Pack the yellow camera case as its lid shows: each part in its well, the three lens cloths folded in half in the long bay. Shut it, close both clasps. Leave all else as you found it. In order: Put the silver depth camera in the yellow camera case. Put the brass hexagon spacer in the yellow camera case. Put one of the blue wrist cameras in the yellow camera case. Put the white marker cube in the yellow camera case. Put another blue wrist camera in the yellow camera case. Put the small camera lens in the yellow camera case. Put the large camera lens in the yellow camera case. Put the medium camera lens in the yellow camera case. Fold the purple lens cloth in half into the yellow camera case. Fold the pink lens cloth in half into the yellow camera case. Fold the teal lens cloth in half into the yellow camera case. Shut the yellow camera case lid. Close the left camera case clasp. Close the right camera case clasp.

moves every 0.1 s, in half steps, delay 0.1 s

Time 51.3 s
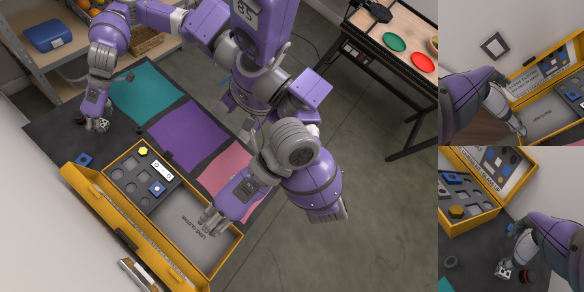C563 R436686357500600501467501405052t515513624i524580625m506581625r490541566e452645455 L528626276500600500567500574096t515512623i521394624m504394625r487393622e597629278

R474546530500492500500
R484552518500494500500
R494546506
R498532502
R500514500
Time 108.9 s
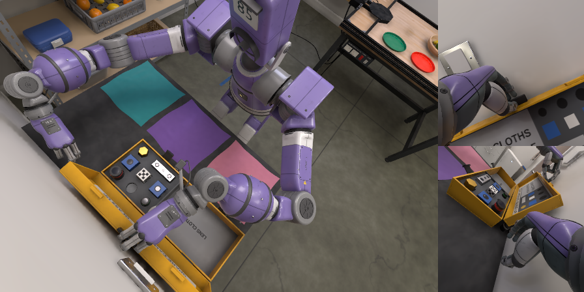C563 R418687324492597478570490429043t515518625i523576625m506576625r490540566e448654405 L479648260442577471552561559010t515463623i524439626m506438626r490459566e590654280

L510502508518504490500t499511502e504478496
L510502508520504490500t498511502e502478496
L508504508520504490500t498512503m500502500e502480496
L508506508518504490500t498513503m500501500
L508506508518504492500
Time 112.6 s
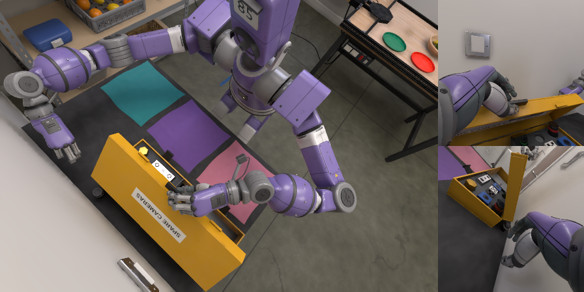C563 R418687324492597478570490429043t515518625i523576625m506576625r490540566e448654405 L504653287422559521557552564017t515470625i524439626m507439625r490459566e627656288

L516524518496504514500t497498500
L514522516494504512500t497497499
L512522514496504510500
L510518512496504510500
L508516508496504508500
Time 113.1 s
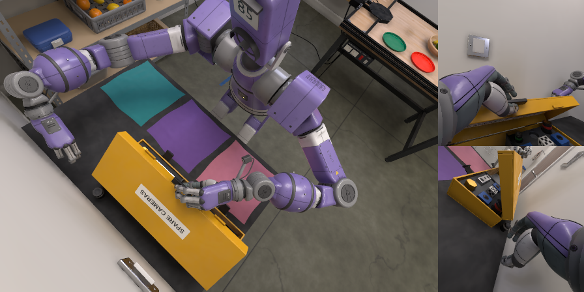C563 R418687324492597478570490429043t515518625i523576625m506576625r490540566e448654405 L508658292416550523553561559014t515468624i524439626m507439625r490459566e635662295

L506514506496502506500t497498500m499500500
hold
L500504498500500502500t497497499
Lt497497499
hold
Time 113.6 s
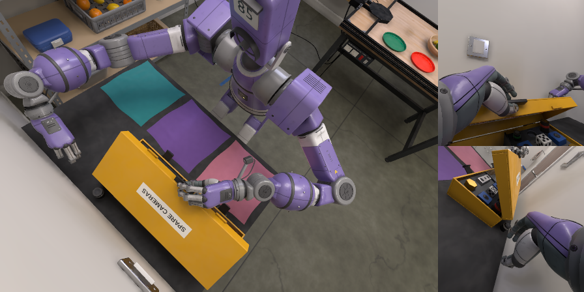C563 R418687324492597478570490429043t515518625i523576625m506576625r490540566e448654405 L509659293415548523552563558014t515468624i524439626m506439625r490459566e636664297

L500504498t497497499m501500500
L502508502498500504500
L506512504498502506500
L508516508496502506500m500501500
L508516510492500506500
L510520512492500508500
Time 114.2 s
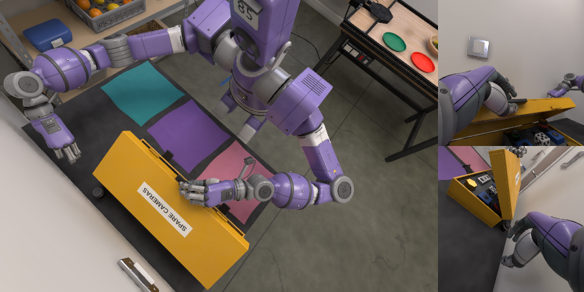C563 R418687324492597478570490429043t515518625i523576625m506576625r490540566e448654405 L511662295414545523550567556014t514467624i524439626m507439626r490459566e638669301

L512524512492500508500r500501500
L514526512490498508500t498497500
L514528512490498508500
L512530512490500508500t499496499
L512532512490500508500m499501499
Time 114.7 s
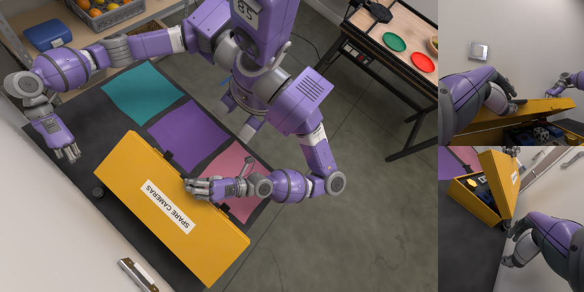C563 R418687324492597478570490429043t515518625i523576625m506576625r490540566e448654405 L515668299411541519544575550014t514468625i524439626m507439626r490460566e641679312

L510532510492498508500
L510530508494498506500t500496499
L508530508494498504500r499499501
L506528506494498504500t501495499
L506526504t501494499
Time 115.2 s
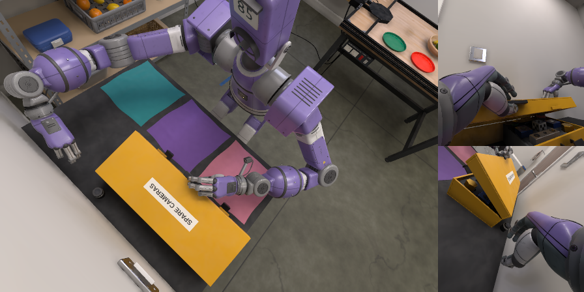C563 R418687324492597478570490429043t515518625i523576625m506576625r490540566e448654405 L517675302408537515540580545015t513469625i524439626m506439625r490460565e642687323

L504524504496500502500
L502520502496500502500t502494498m501502500
L502516500498500502500r501500501
L500510498t502493498
Lt503493498
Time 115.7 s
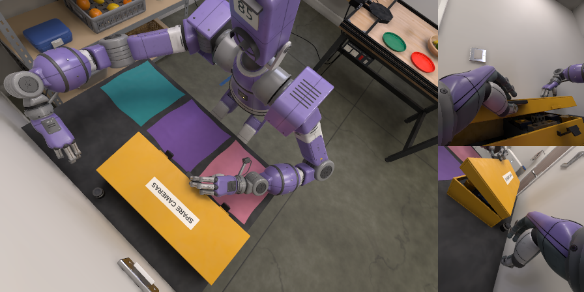C563 R418687324492597478570490429043t515518625i523576625m506576625r490540566e448654405 L519680304407536513537583542016t513469625i524439626m507439625r490460566e642689328

Lt503492498
Lr500500502
R500502498 Lt503491498m499502500
R502504492 Lt504491498
R506508484500498500500 Lt504490498
R510510476502498502500
R514514468502498502500 Lm500503499
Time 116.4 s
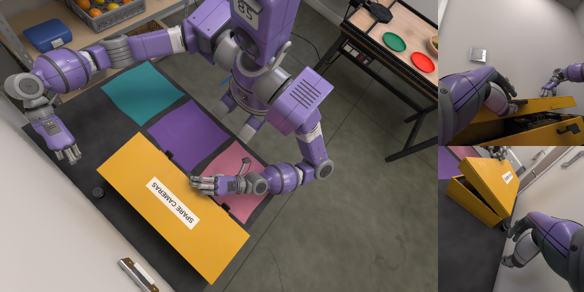C563 R419688322492597478570490430043t515518625i523576625m506576625r490540566e448655402 L519680304407536512538583542015t514469625i524439626m506439626r490460566e642689328

R516514464502498502500 Lt504490497
R518516464502498502500 Lt505489497
R518516464504498502500 Lr499499501
R518516464
R520514466502498502500e508496478
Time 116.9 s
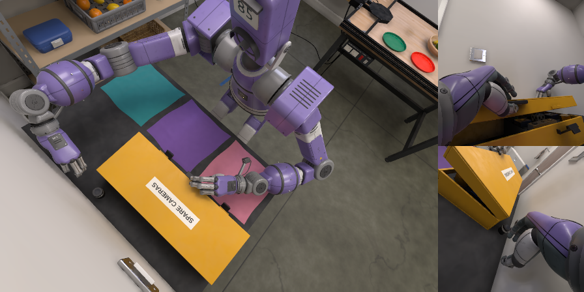C563 R424692313491598480572493431043t515518625i523576625m506576625r490540566e451655394 L519680304407536512538583542015t514469625i524439626m507439626r490460566e642689328

R524514468 Lt505488497m499503498
R526512470
R528514472
R530512472 Lr501500502
R530512472 Lm500504499
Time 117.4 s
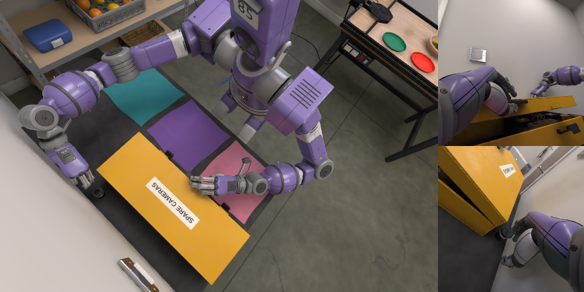C563 R430695305490598481572494431043t515518625i523576625m506576625r490540566e453656390 L519680304407536512538583542015t514468625i524439626m506438625r489459566e642689328

R530512472 Lm500505499
R530512472
R530510472 Lt506488496m500505498
R526506476 Lt506487496
R520504482
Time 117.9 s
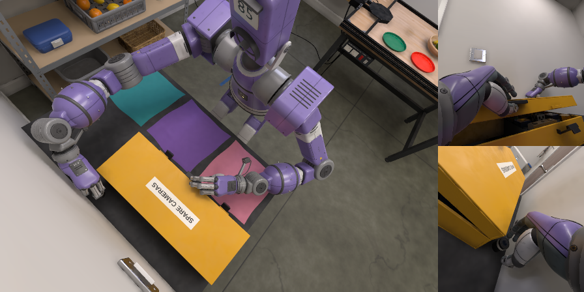C563 R439698298490598481572494431043t515518625i523576625m506576625r490540566e455659386 L519680304407536512538583542015t514468625i524439626m506438625r490460566e642689328

R510504488 Lr500500501
hold
Lm499505498
R500500498
Lt506486496m499506498
hold
Lm500506498r500501501
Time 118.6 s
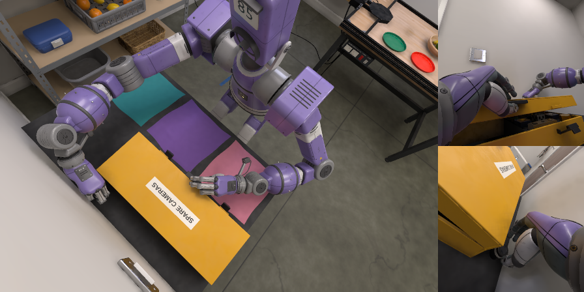C563 R441698296490598481573494431043t515518625i523576625m506576625r490540566e456659385 L519680304407536512538583542015t514468625i524439626m506438625r490460566e642689328

R500504500 Lt507486496
R500508500
R498512500
R500514500 Lt507485495
R500514500 Lm499506498
R500512500 Lr499500501
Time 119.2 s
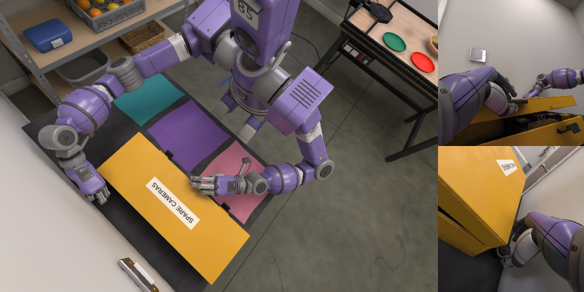C563 R441700296490598481573494431043t515518625i523576625m506576625r490540566e456660385 L519680304408536512538583541015t515468625i524439626m507439625r490460566e643689328

R500512498 Lt507484495
R500512498
R500512500 Lr500499501
R498512500500502500500
R498512500 Lt507484495m500507497
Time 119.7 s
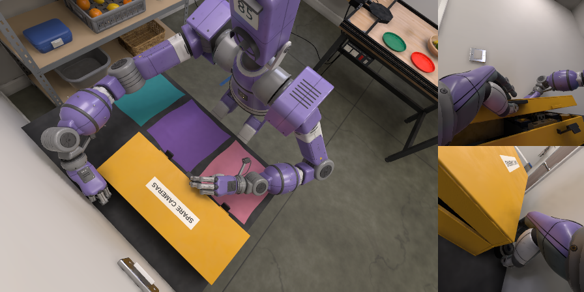C563 R441703296490598481572494431043t515518625i523576625m506576625r490540566e457661385 L519680304407536512538583541015t515468625i524439626m506438626r489460566e642689328

R500514500 Lr501500501
Lt507483495
R500504498
hold
hold
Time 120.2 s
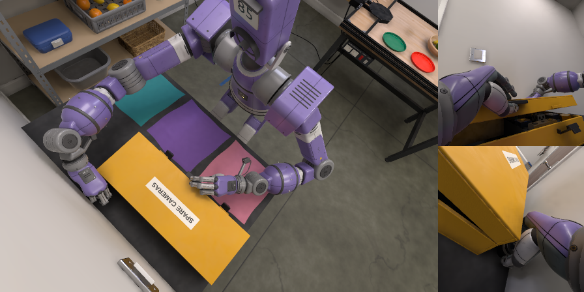C563 R441705296490598481572494431043t515518625i523576625m506576625r490540566e457662386 L519680304407536512538583541014t515468625i524439626m507439625r490460566e642689328

Rt500502500i500499500m500499500
Rt500506500i500495500m500496500 Lm499508497
Lt507483494
Rt500505500i500496500m500496500
Rt500500499i500496500m500496500 Lt507482494
Rt500499500i500496500m500496500
Ri500496500m500496500
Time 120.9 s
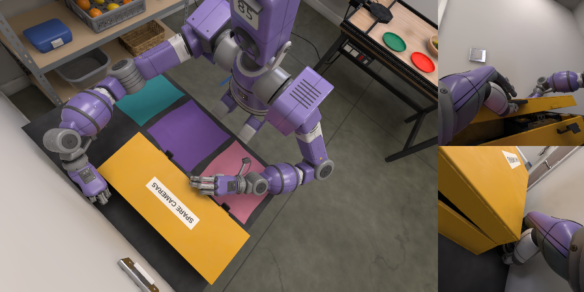C563 R441705296490598481572494431032t515523624i523569625m506570625r490540566e457662386 L519680304407536512538583541014t515468625i524439626m506439625r490460566e642689328

Ri500496500m500496500
Ri500495500m500496500
Ri500501500m500496500
Rm500496500
Rt500503500i500499500m501500500 Lt507481494
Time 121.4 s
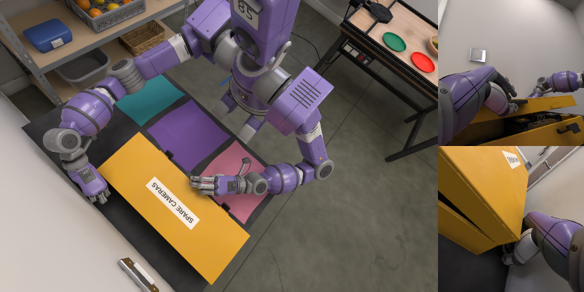C563 R441705296490598481572494431029t515521625i524565625m506565625r490540566e457662386 L519680304407536512538583541014t515468625i524439626m506439625r490460566e642689328

Rt501509498i500495499m500498499r500500499
Rt501512498i500494499m500497499r500500497 Lm499509497
Rt501510498m500496498
Rt500510498i499495499m500495498r500500497
Rt501511498i499494499m500494498r500500497
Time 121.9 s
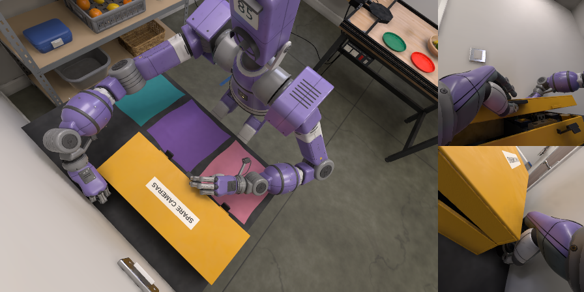C563 R441705296490598481572494431026t515524624i524565625m506564625r490540564e457662386 L519680304407536512538583541014t515468625i524439626m506438626r490460566e642689328

Rt501512497i499493498 Lt508481493m499509496
Rr500500497
Ri499494498r500501497
R500496500 Lr499501501
R500486500r500501497 Lt508480493
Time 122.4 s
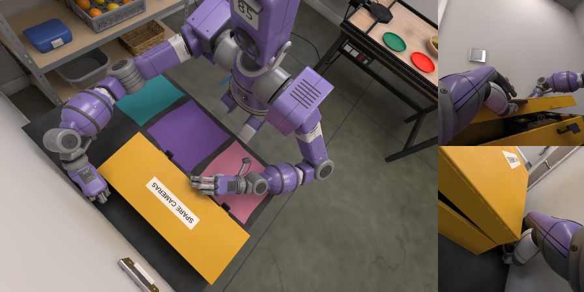C563 R441705296490598481572494431025t515524624i524564625m506564625r490541559e457662386 L519680304407536512538583541014t515468624i524439626m506438626r490460566e642689328

R498474500 Lm500510496
R496466500 Lr500500501
R488468508r500501499
R478472518e486480512
R468482526t501513497i499493498m500494497r500502499 Lr501500501
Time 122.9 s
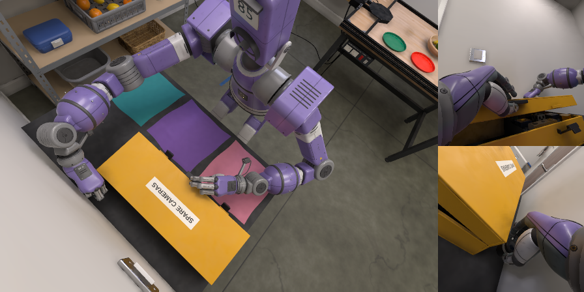C563 R439698298490598481572494431025t515524624i524564625m506564625r490542556e455659387 L519680304407536512538583541014t515468624i524439626m507439626r489460566e642689328

R462488532t501515497m499493497
R464490532t502517496i498492498m499492497
R462490532
R462490532m500493497
R462490532i499491497 Lt507479493
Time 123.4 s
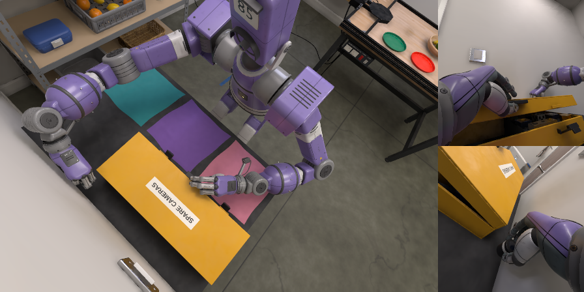C563 R429694307490598481572494431025t515524624i523565625m506563625r490544555e452656392 L519680304407536512538583541014t515468625i524439626m507439625r490460566e642689328

R462490532 Lm498511496
R464490532
R472488534502502500500 Lm499511495
R486486532
R502486534500504500500 Lt508479492r500500501
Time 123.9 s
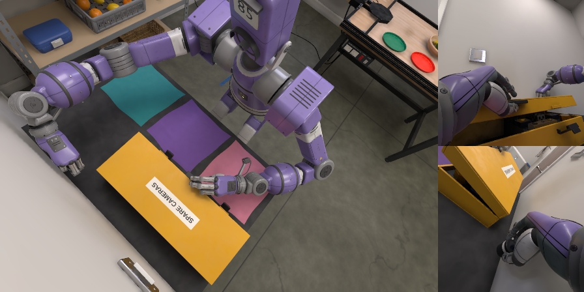C563 R421691315490598481571494430025t515524624i524564625m506563625r490544555e450654395 L519680304407536512538583541014t515468625i524439626m506438626r490460566e642689328

R518484536500508500500
R526484538500510500500e486510572
R528482536500508498500
R528484536500508498500
R526484534500508498500
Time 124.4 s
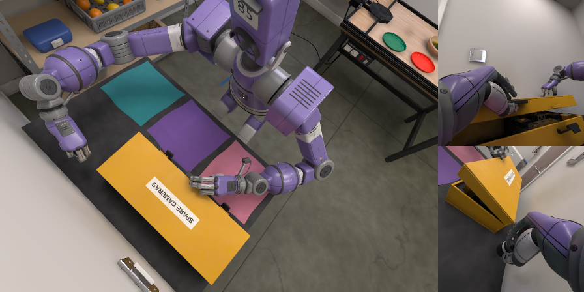C563 R427686326488598482566494425025t515524624i524564625m506563625r490544555e447657414 L519680304407536512538583541014t515468624i524439626m506438625r490460566e642689328

R522488528500506498500 Lm499512495
R516490518500504500500
R508496508 Lm499512494
R502498504
Lr500499500
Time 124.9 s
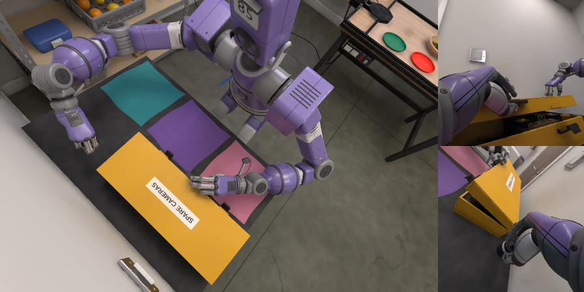C563 R431684331487598482563494423025t515524624i524564625m506563625r490544555e447657421 L519680304407536512537583541014t515468624i524439626m506438625r490460566e642689328

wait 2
Rt500517496 Lm499513494r501501501
hold
R498500496
hold
Lr500501501
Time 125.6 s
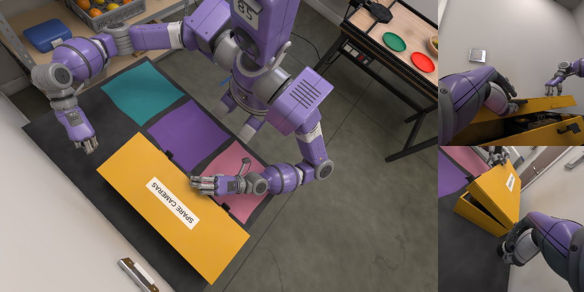C563 R431684331488598482563494423025t514524624i524564625m506563625r490544555e447657420 L519680304407536512538583541014t515468624i524439626m506439625r491460566e642689327

hold
Lr499501501
L498500496
L496494494
L494486492506502500500r500500501
L494482490508502498500m499514495
Rt502517496 L492480490508502498500t507479493
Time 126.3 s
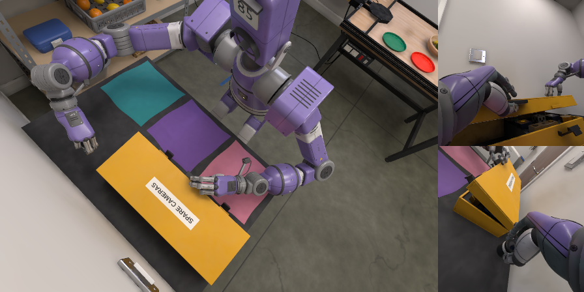C563 R431684331488598482563494423025t514524624i524564625m506563625r490544555e447657420 L518678303408536513538583541014t515468624i524439626m506439625r490460566e642689326

L492478488508502498500m500513494
L490476488510502496500m500513494
L488474486510502496500
L488472484510504496500
L486472484512502496500m499512494
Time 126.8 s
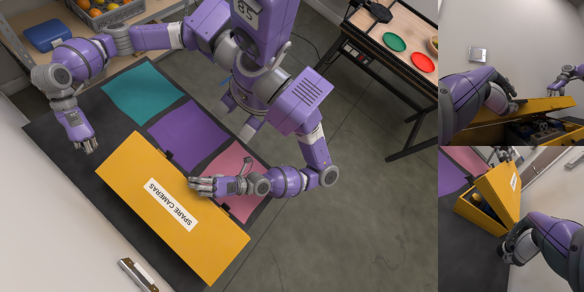C563 R431684331488598482563494423025t514524624i524564625m506563625r490544555e447657420 L516672301409539516542579546013t516467624i524439626m507440625r490460566e642682316

L484470482514502494500r501500501
L482470480516502492500
L480470480514502490500t505481494m499511494
L480470478514500490500
L478470476516500490500e482446452
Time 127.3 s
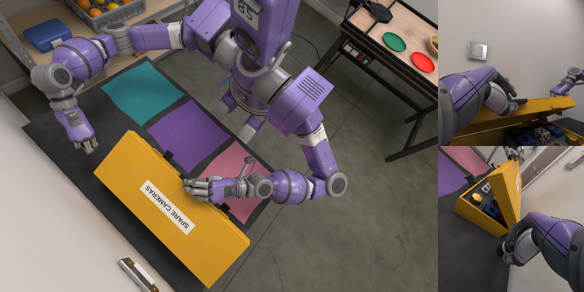C563 R431684331488598482563494423025t514524624i524564625m506563625r490544555e447657420 L512664296413545521548570552012t516466624i524439626m506440625r491460566e639671303

L476470476514496488500t504482494e478444452
L476470476510494486500t504483494r500500499
L474472474508494486500m500511495
Rt503517496 L474472474508492484500t502486495
L474474474506492482500t501487495
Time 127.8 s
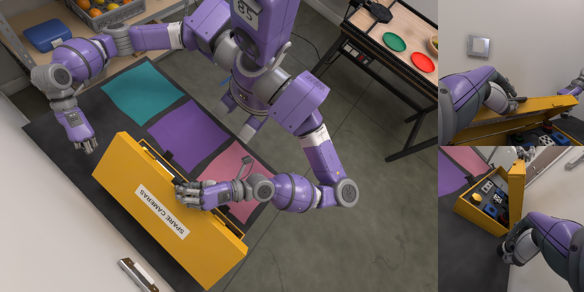C563 R431684330488598482563494423025t514524624i524564625m506563625r490544555e447657420 L507656290418553522554558561010t519463624i524439626m507438626r491460566e632657291

L472474472506494482500t499488496m499513494
L470476472504494482500t498489497
L470478472502492482500t498490497
L472482474500492482500t497491497
L472484474496490482500t496492497m498513493
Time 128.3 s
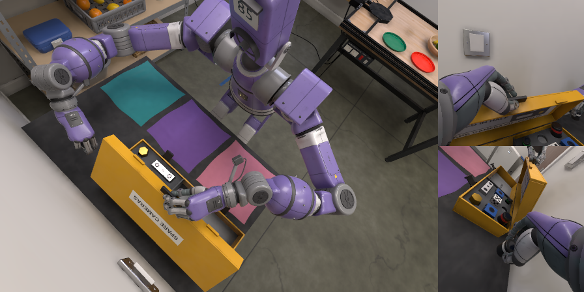C563 R431684331488598482563494423025t515524624i524564625m506563624r490544555e447657420 L500651283426564520559547566009t519463624i524439626m507438626r491460566e623653286

L472486474494490482500t496493497
L472490472494492482500t496493497
L474492472494492482500t497494498e450484486
L476494474494492484500t497495498m500509496e456482488
L476496474494492486500t496496499e458484490
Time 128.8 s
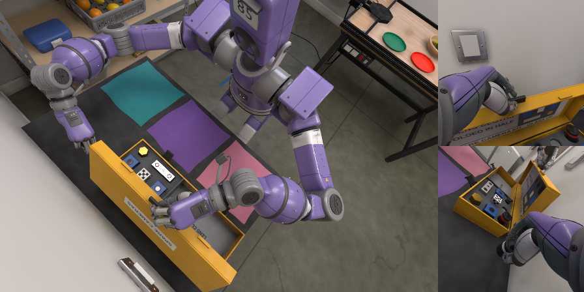C563 R431684331488598482563494423025t515524624i524564625m506563624r490544555e447657420 L493647275438578511561539569008t516463623i524439626m505442624r491460566e607648280

R500500500 L476498476494494486500t496497499m500508497
L478500476494494486500t496498499
L482500478496494488500t496499499m500507497
L484502482496494490500t496500500m501505498
L486502482494496492500t496501500m501504498
